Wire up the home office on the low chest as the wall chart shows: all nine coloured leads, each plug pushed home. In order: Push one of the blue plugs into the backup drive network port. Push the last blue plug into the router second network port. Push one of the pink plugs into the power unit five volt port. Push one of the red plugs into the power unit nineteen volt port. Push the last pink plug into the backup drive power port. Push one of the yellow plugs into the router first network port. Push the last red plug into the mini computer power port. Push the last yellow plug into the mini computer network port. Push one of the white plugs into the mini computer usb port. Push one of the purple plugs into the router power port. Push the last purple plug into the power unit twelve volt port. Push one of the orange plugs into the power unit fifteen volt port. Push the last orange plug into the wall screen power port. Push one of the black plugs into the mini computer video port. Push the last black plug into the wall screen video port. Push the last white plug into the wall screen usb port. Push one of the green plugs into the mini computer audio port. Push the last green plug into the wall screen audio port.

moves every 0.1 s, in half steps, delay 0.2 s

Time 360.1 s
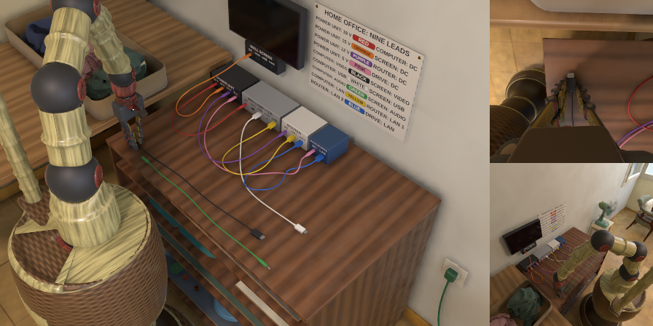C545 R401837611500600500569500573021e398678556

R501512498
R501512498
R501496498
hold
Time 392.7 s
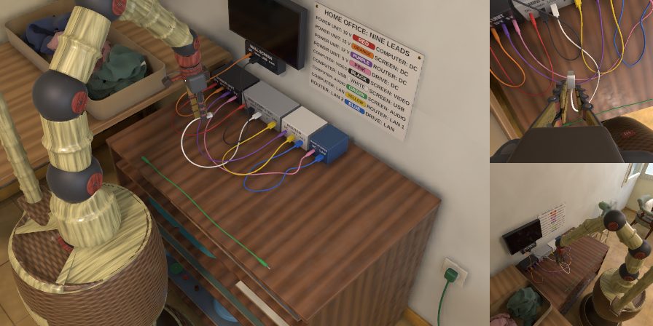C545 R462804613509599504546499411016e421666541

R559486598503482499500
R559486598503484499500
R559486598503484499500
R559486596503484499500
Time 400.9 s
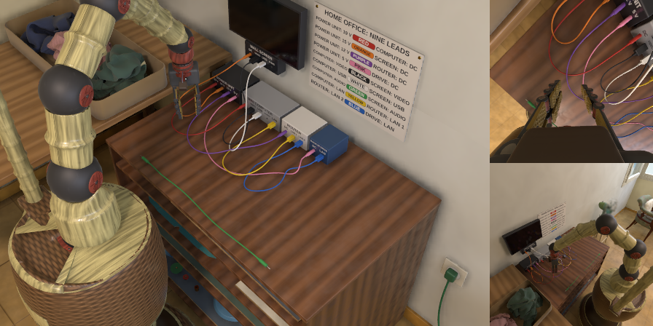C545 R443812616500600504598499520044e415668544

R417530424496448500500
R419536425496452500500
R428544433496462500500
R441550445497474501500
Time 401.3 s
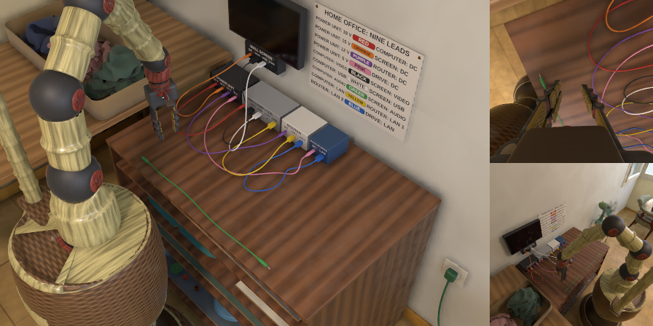C545 R426820601500600502584499555044e408666540

R460546462
R476534475499496502500
R490516487
hold
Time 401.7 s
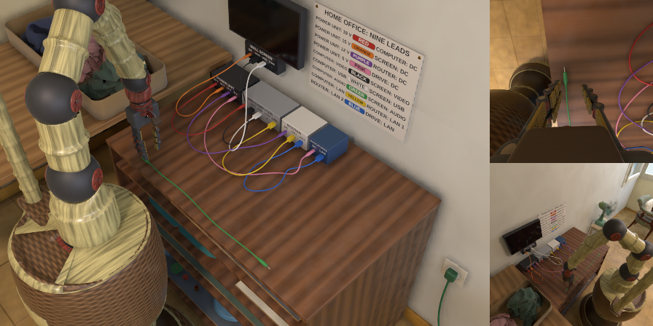C545 R415830592500600500574500567044e405669542

R499496497502500501500
hold
hold
hold
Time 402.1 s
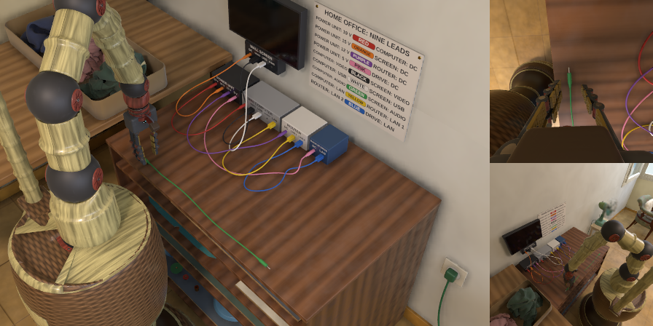C545 R414831591500600500574500567044e405669542

R497508497500500500476
R495518496
R495524496498500499500
R498522499
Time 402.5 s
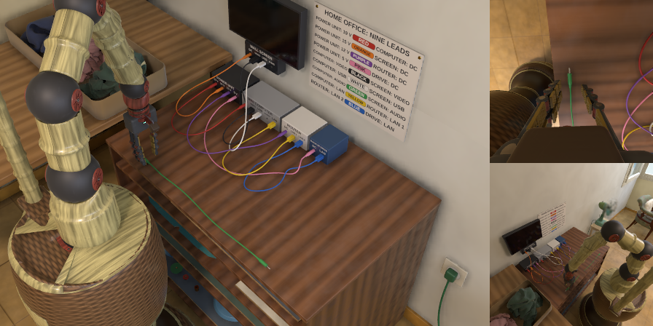C545 R414833590500600500574500567044e405671544

R499520497
R499516497
R499508497
hold
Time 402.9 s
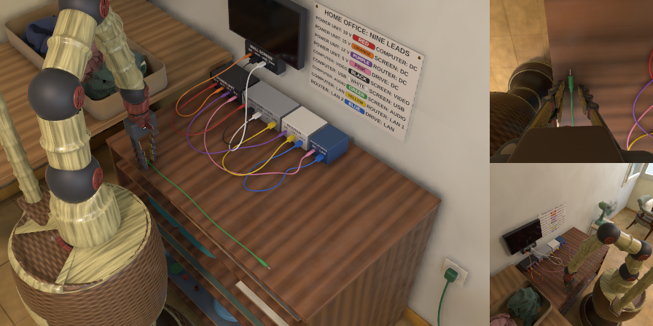C545 R413838591500600499574500567020e405674547

R500502496
R500502496500500500490
R500502496500500500490
R500502496500500500490
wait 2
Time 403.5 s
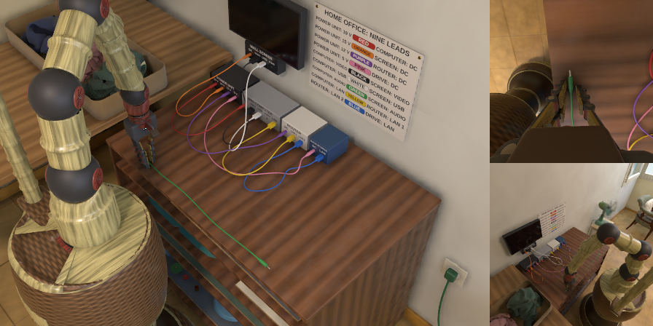C545 R413838591500600500574500567020e405674547

hold
R500500496500500500495
hold
hold
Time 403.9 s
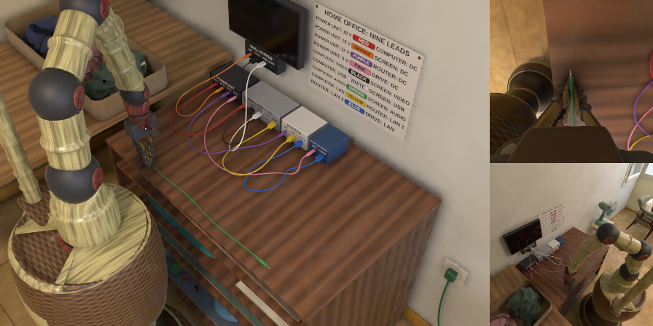C545 R414838590500600500574500567010e405674547

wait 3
R501482498
R507462499500504500495
R527444509500514500495
R548440516500526500495
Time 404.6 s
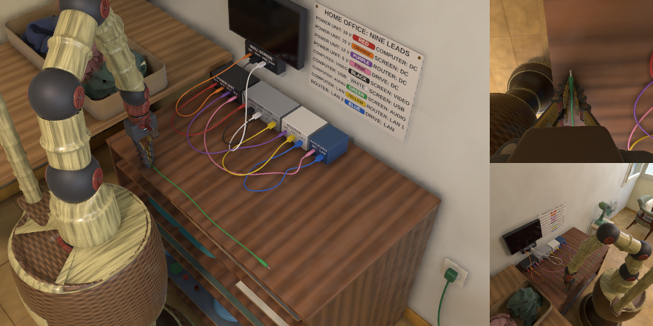C545 R414837590500600500574500567009e405672545

R569438527500538500500
R585440531498546499500
R594450535498550499500
R601462538499552497500
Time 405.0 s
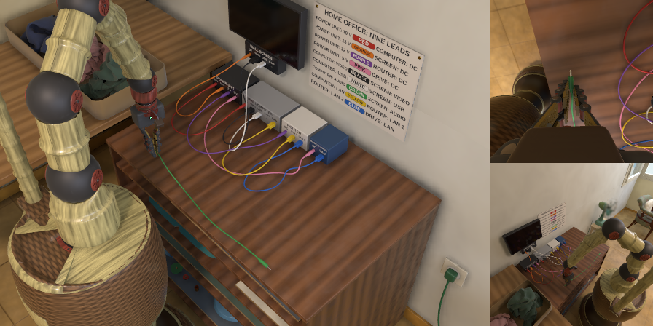C545 R424825594499600500586500551009e410667540

R604474541502554496500
R604482541502554496500
R604486541501554498500
R607486540499554497500
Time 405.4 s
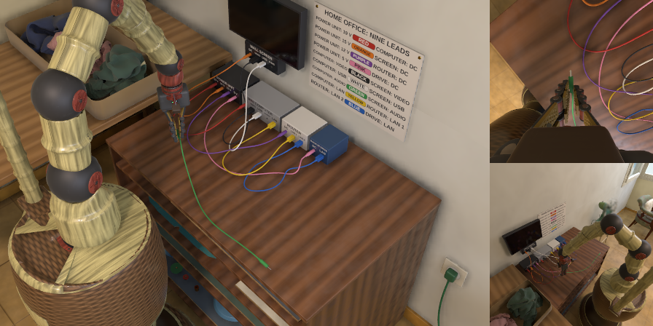C545 R447818604499600500599501512008e419668542

R606486542499552497500
R606486542501552498500
R604486541502552496500
R605486539502554496500
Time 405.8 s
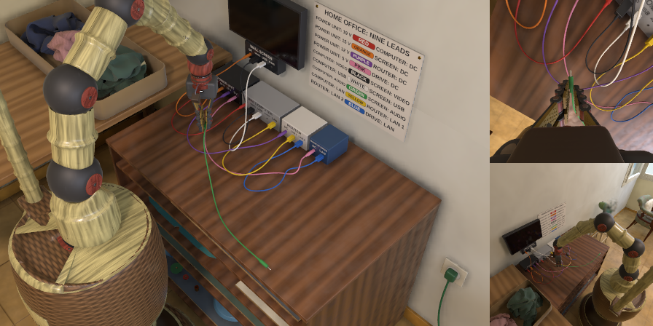C545 R466816611499600499598501479008e430674548

R602486541501552498500
R600488540501550498500
R589502535501546498500
R575518527502538496500
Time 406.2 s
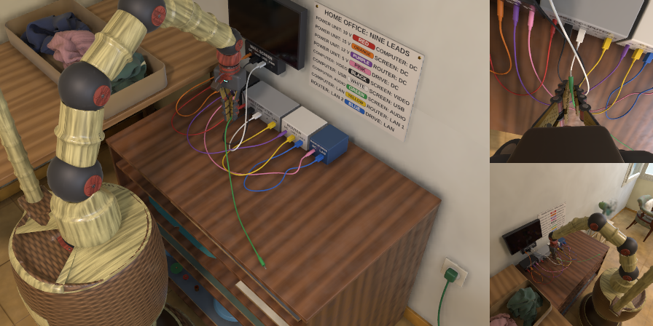C545 R488814620499600499583500445008e441682553

R548540516502524496500
R523556507501512498500
R504564500
R498558499503500499500
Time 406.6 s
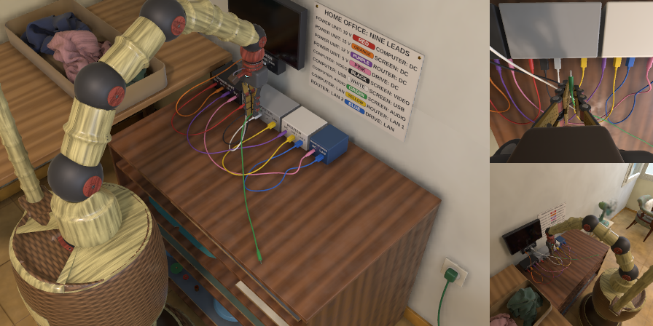C545 R502821625500600499568499426008e448692558

R496546498
R496530500
R497514501
hold
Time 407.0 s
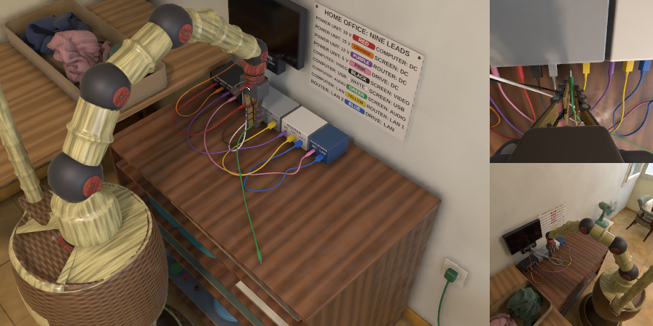C545 R502831626500600500567500426008e450697560

hold
hold
R499496497
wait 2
R501496498
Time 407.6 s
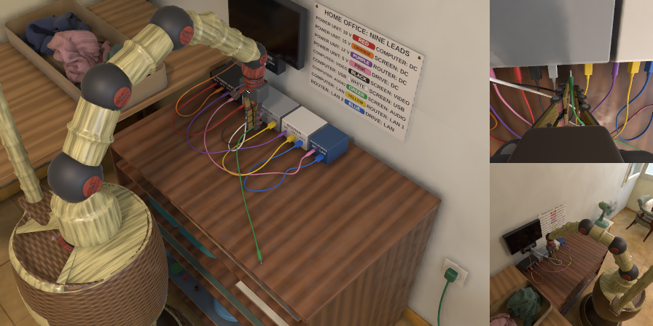C545 R501832626500600500568500426008e450698561

R506496502
R508496506
R508496508
R508496506
R507496505
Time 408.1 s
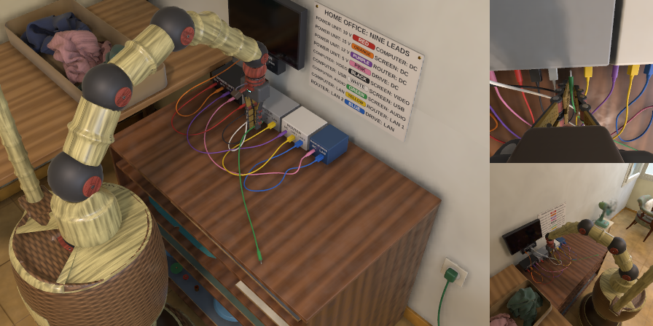C545 R503832628500600500568500426008e451699561

R508496506
R508496506
R508496506
R508494506
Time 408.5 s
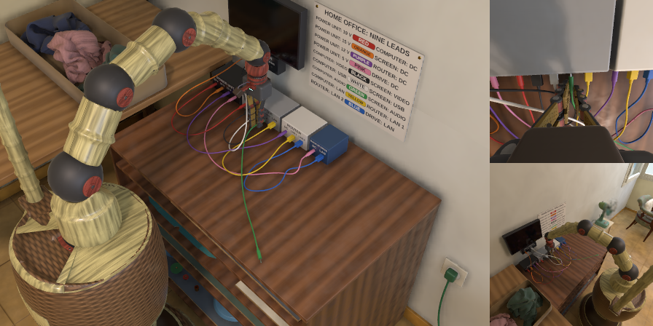C545 R504832629500600500568500426008e452700562

R510494506
R511494509
R513494510
R513492510
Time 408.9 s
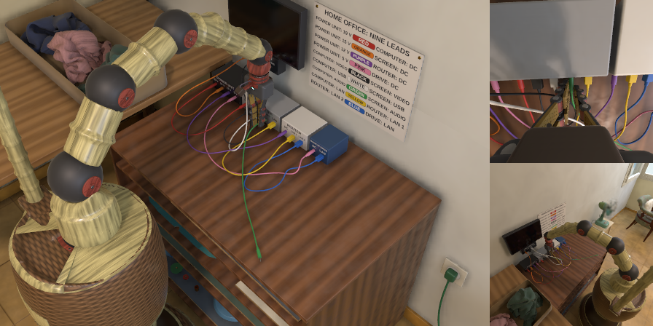C545 R506832630499600499568500426008e453702563

R513492510
hold
hold
hold
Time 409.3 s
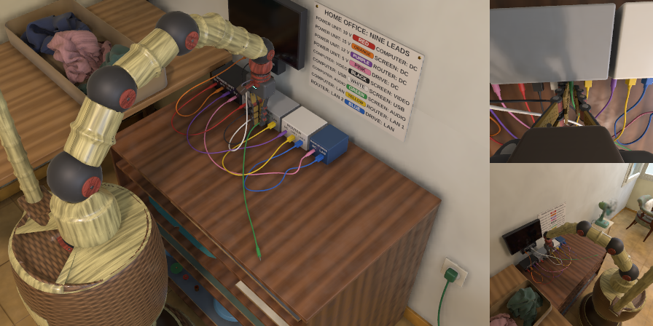C545 R507832631499600499568500426008e453703564

hold
hold
R504494502
R502494501
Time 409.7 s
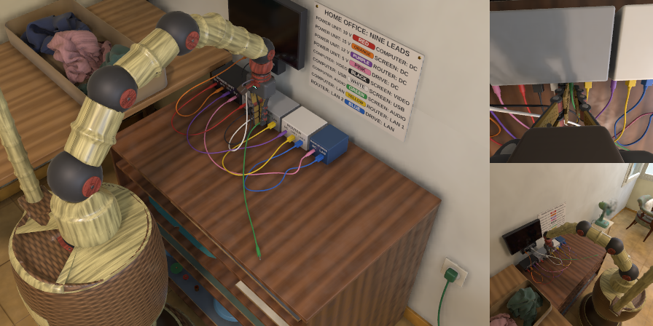C545 R507832631499600499568500426008e453703563

R499496497
R497496497
hold
R498496495500500500510
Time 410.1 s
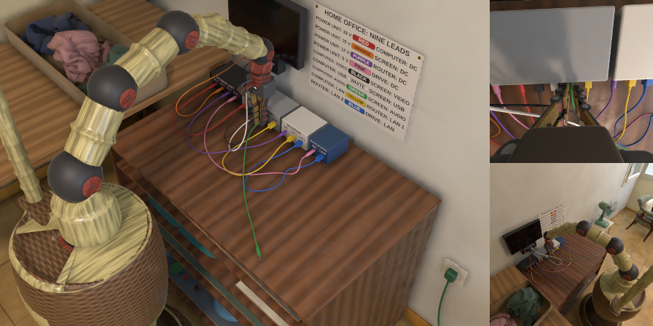C545 R507832631500600500568500426008e453702563

R498496495500500500507
hold
hold
hold
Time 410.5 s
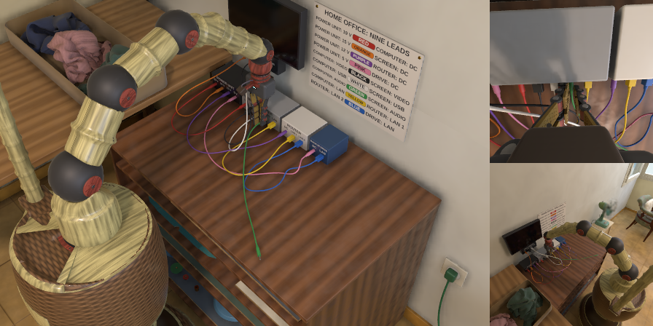C545 R506832631500600500568500426015e453702563

hold
hold
hold
R499478497
R496460494500502500529
